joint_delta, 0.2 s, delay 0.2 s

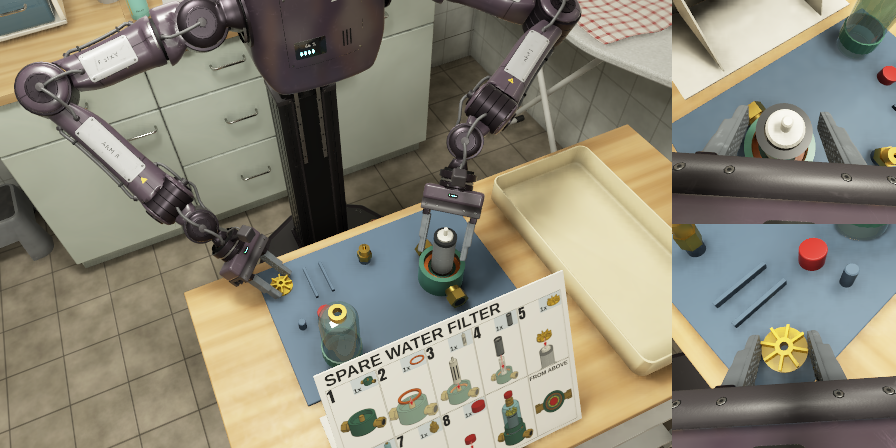R joints 34 86 -79 118 -10 2 -125, 406 -242 25, 45 54 -71, 76 -65 0, 46. L joints 61 52 -78 113 -37 -26 -93, 537 61 125, 54 -46 -71, -65 -76 0, 70. Torso joints 758. Base. Camera 1099 -322 1046, -60 19 -78, 38 92 -7

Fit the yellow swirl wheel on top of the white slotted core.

R523515529561465447557494 L504516506519489502510500 B500500500
